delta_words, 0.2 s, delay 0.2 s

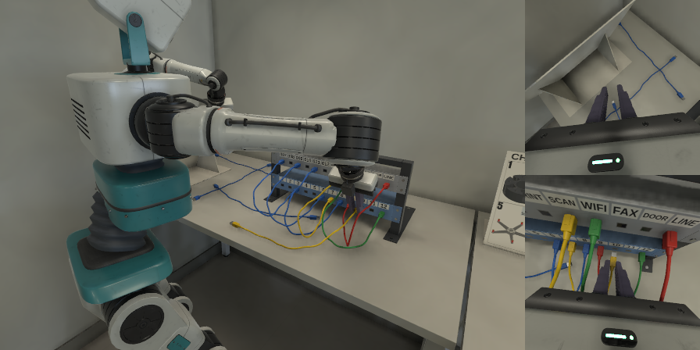R 301 445 839, 29 87 40, 80 1 -59, 13. L -206 291 1233, -16 87 47, 95 0 32, 23. Base. Camera 530, 0 36 93, 100 0 0

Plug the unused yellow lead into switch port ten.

R right 3 down 5 away 3 tipaway 0 close 13 L right 0 B500500500
